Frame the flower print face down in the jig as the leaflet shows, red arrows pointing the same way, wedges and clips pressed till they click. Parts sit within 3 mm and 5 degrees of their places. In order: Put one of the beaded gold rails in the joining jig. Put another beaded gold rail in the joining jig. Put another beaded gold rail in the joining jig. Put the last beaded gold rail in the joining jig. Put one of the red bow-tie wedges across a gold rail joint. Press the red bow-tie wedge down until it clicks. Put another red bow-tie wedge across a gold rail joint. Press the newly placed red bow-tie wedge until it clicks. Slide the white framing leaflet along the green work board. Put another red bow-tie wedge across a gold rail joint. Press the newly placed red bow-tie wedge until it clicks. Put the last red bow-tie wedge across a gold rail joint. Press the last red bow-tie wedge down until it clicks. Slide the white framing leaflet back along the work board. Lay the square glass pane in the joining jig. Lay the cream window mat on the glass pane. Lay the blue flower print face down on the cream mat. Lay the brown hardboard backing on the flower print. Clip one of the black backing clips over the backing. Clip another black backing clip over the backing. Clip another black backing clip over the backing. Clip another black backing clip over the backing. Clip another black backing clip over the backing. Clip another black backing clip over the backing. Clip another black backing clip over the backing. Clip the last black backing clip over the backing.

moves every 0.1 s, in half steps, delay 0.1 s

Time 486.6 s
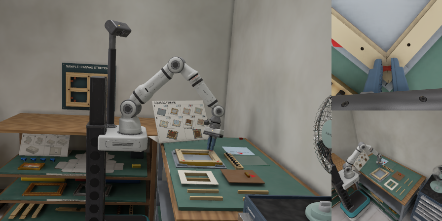C509 R574631698484597483425500566013e518509724

R500506500
hold
hold
R500514500
R500520500
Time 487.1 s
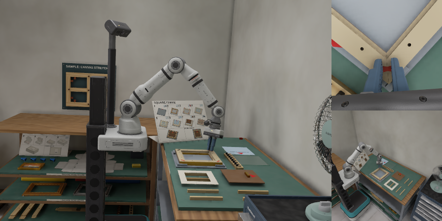C509 R574632698485597483425500566013e518509724

R500526500
R500532500
R500534500
hold
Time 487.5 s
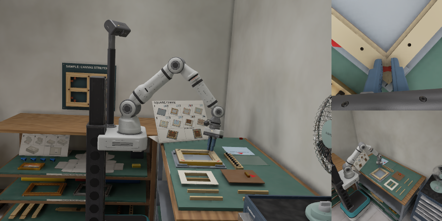C509 R574632698485597482425501566013e519510724

hold
R500512500
R502492504500502500513
R513468521502506498500
R527452546506512494500
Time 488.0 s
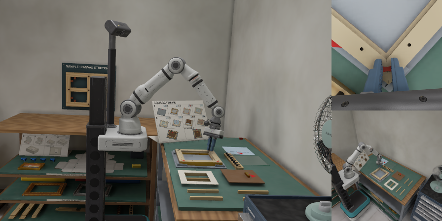C509 R574632698484597483425500567013e518509724

R549464577511520489500
R568490601513528485500
R575504613513530485500
R573504615513532483500
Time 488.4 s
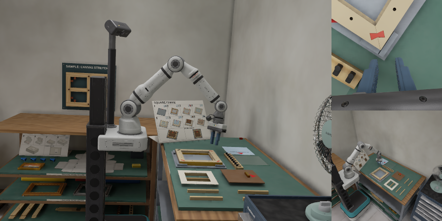C509 R583625713489599491435500576026e518508729

R573504613513532481500
R575504613511532481500
R577504613511530481500
R579502613509530479500
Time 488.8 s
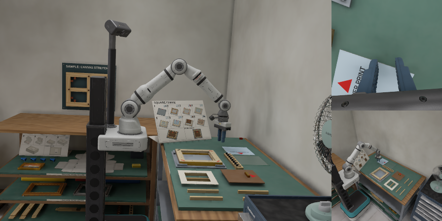C509 R598626736500600500453500588026e523512738

R577502611507532478500
R577502611507532478500
R577504611505530478500
R577502609506530476500
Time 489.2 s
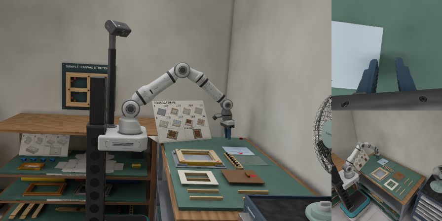C509 R614627760515599504474500597026e527518749

R577500609504530476500
R577500609504532476500
R577502609502532476500
R575502607499530478500
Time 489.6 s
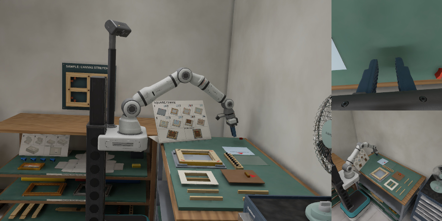C509 R629627782531595501496500600026e532527761

R574502603497530478500
R570500597497528480500
R557500578497522482500
R541500553497516486500
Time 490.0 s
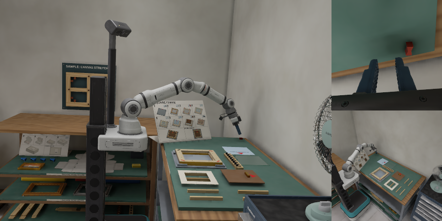C509 R644627804544590492518500598026e537545775

R520500525
hold
hold
R500498498
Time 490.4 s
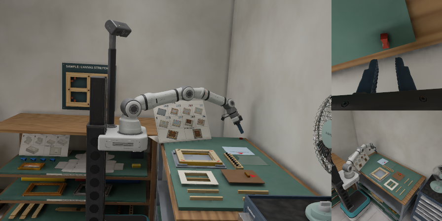C509 R649627811548587487525500597026e538557781

hold
R500502500
R498512500500498500500
R498524500500496500500
R498534500500496500500
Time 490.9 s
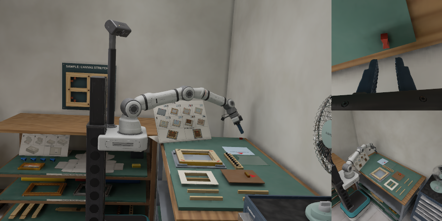C509 R649628811548587488524500597026e538557780

R498538500500496500500
R498534500
R498526500502500498474
R500516500
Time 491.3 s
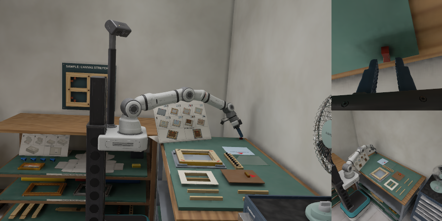C509 R649635811549587489521500598026e539559780

R500506500500500500500
hold
hold
hold
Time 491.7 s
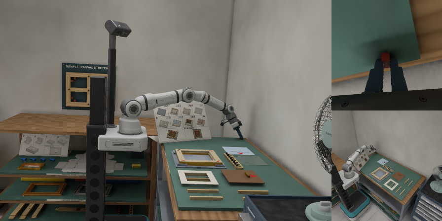C509 R649636811549586489522500598008e539559781

hold
hold
R500482500
R496458496
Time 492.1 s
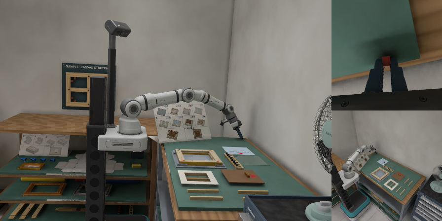C509 R649637811549586489522500598010e539559780

R481436481500508500500
R458434459500518500500
R432456434500534500500
R411482414500546500500
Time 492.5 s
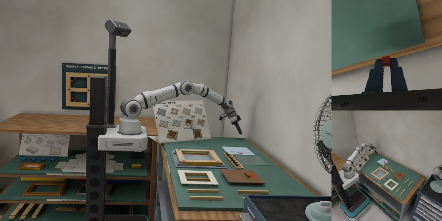C509 R644625805548586485530500595010e536547779

R400498403500550500500
R396500403500550502500
R396500403500550502500
R398500403500550502500
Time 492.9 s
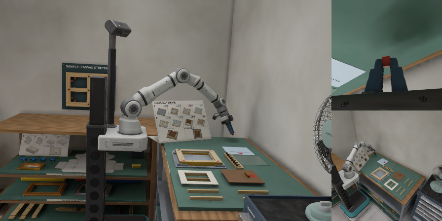C509 R623624786541586470560499580010e527527773

R398500403500550502500
R396500403500550502500
R396500403498550502500
R396500405498552502500
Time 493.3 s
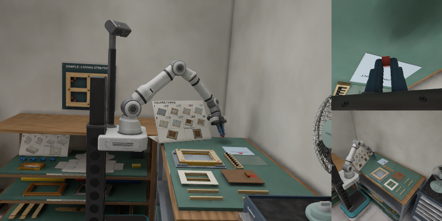C509 R603624766528587459584499554010e520514767

R398500405500552502500
R398500405500550500500
R396500407500550500500
R396500409500550502500
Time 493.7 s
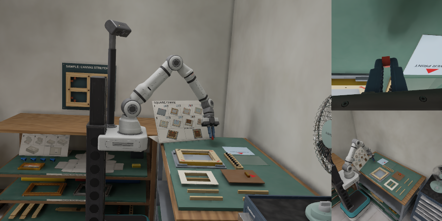C509 R582624747512587451598499522010e514506759

R396500409500550502500
R398500407500550502500
R398500409500550502500
R397500411500550502500
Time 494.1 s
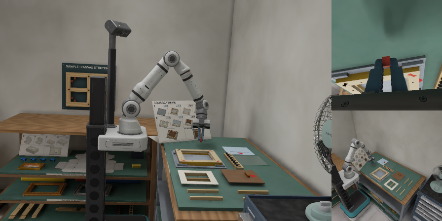C509 R560624728494587451599499487010e509500750

R397500411500548500500
R397500411500548500500
R401500416500548502500
R407500422498544502500
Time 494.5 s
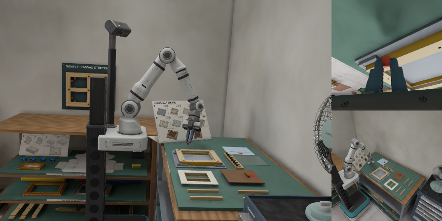C509 R539625709478587456589500454010e503495739

R426500437498536502500
R449498455500526500500
R473498476500514500500
hold
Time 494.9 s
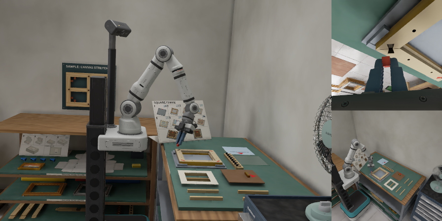C509 R525625697467587463575500434010e499493730

R500500500
hold
hold
hold
R509500515496496504500
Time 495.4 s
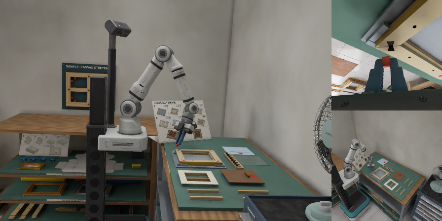C509 R525625697467587463575500434010e498493729

R518502531492494505500
R533504554487490509500
R540506571485486513500
R543508577481482515500
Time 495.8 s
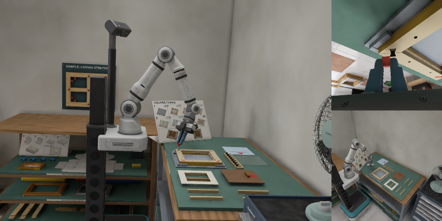C509 R529625703466583457578499437010e502495734

R541510573481484515500
R531522554487488509500
R518538533494494506500
R507546514
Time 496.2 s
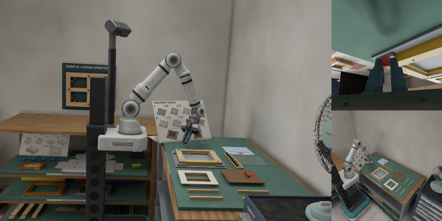C509 R537627718464574443584500446010e513503746

R502544504
R500532500
R500520500
R500510500
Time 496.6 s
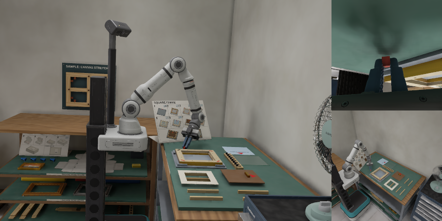C509 R538636719463573442585500447010e520509749

hold
hold
R500500500500500500518
hold
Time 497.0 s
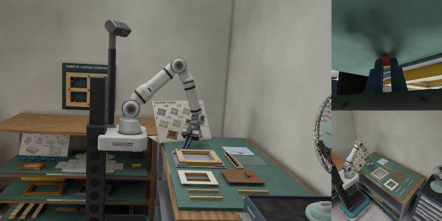C509 R538637720463573442585500447010e520510749

hold
hold
hold
hold
R498488498
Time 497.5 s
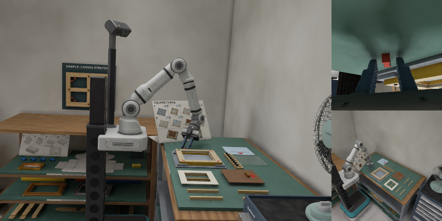C509 R538637720463573442585500447028e520510749

R498468496
R500462494508484497510
R504474494521456491500
R508486497531432488500
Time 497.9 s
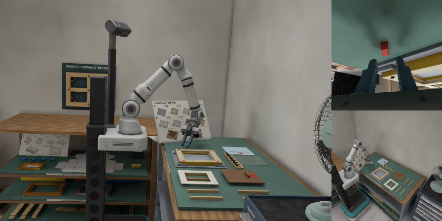C509 R538632719469576442588501453028e516506748

R508492501537422490500
R506494504540418495500
R504496504540418501500
R502494504536426504500
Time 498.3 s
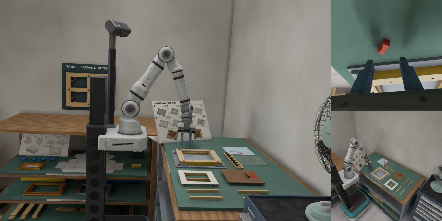C509 R539630719503590457600501508038e501494743

R502496504528442508500
R500496504521452509500
R498496504519456509500
R498496502519456509500
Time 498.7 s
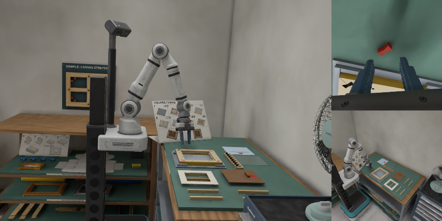C509 R539630719511597478588501547038e492490737

R496496500517456511500
R496496500515456515500
R494496502515456515500
R494496502513460515500
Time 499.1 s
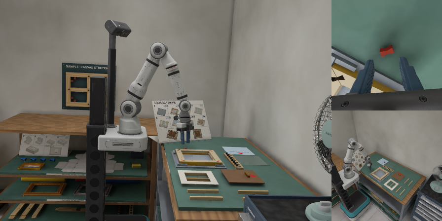C509 R539629720506600493570501572038e490489733

R494498500511466513500
R496498502
hold
R498498500500498500500
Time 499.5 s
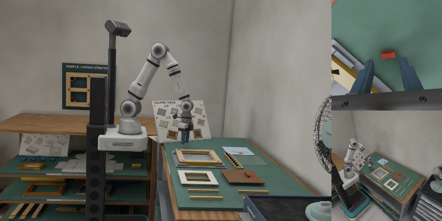C509 R538628720500600500555500583038e491490730

R500500500
hold
R500504500
R500514500498498500500
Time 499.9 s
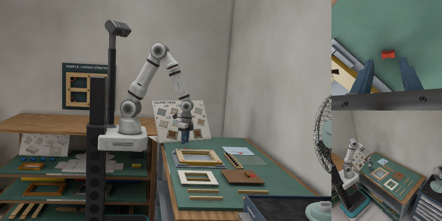C509 R538628720500600500554500584038e491490730

R502526502498496500500
R504534502500494500500
R504536502
R502532500500498500500
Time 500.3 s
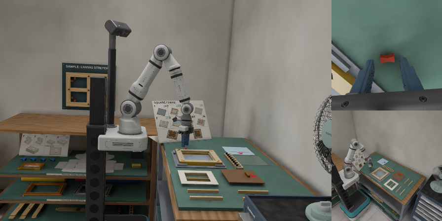C509 R538634720500600500552500586038e495492730

R500526502500498500476
hold
R498504500500500500500
hold
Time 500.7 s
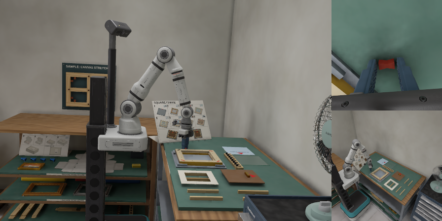C509 R538638720500600500551500586026e501495729

R500500500
hold
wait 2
R500480498
R498458494500502500500
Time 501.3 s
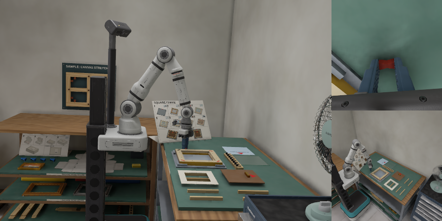C509 R538638720500600500551500586023e501495729

R486438471500506500500
R474438442500512500500
R461456415500520500500
R454480405498522500500
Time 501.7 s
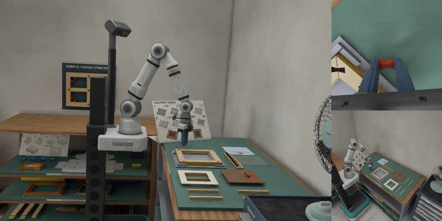C509 R536628714500600500555500584023e490489728

R461496419498518502500
R472500442498514502500
R486500469
hold
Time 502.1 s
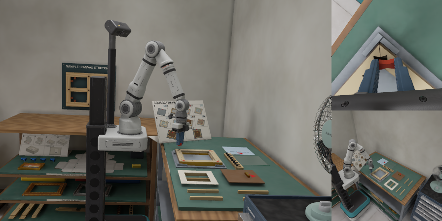C509 R528625698500600500565500576023e484488722

R500500500500500500500
hold
R500500500
R500502500
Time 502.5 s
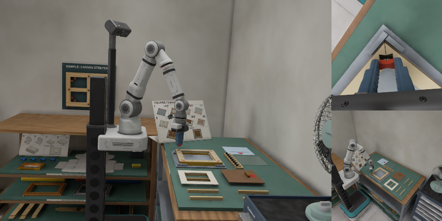C509 R527625697500600500566501575023e484488721

R500514498498498498500
R500526496498498496500
R500526496498498496500
R500520500
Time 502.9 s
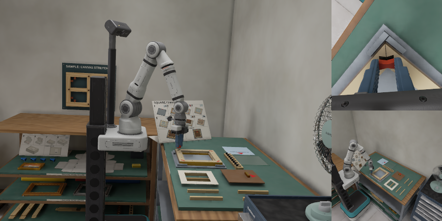C509 R528629696501600499565500576023e485489720

R500516500
R500514500
R500510500
hold
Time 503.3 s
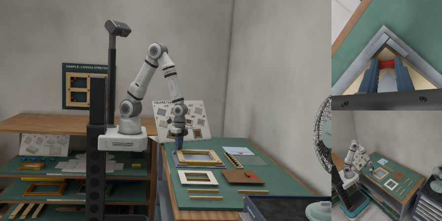C509 R528632696502600498565500576023e488490718

hold
R498498500
hold
R500500500500500500510
R500500500500500500507
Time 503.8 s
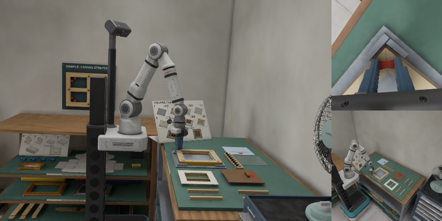C509 R527632696502600498565500576023e489491718

hold
hold
R500498500
R502490500
R504486500500500500483
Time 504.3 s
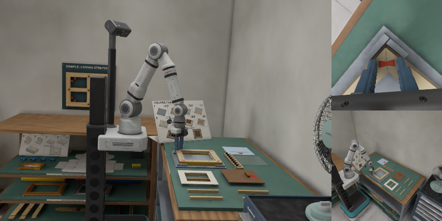C509 R527632696502600498565500576030e489491718

R502488500
hold
hold
hold
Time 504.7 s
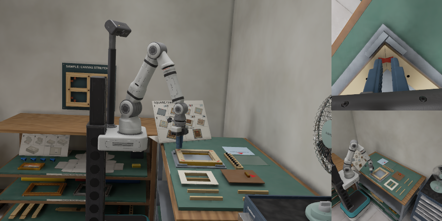C509 R528630696502600498565500576013e487490719

hold
R500502500
R500508500
R500512500
R500514500
R500512500
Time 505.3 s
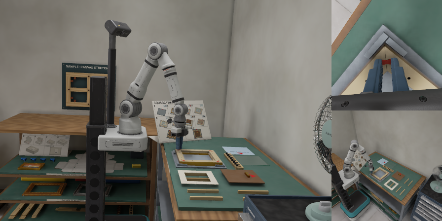C509 R528632696502600498565500576013e488490718

hold
hold
hold
R500512500
R500518500
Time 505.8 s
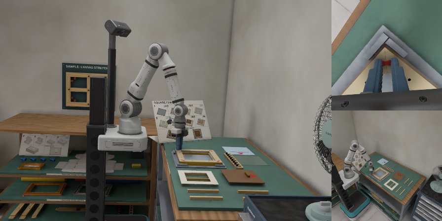C509 R528632696502600498565500576013e489491718

R500526500
R500530500
R500532500
hold
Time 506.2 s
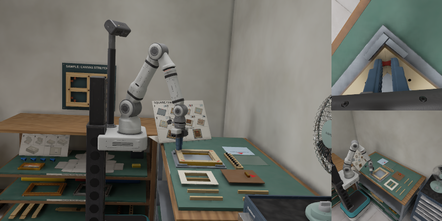C509 R528633696502600498565500576013e490491718

hold
R504502498
hold
hold
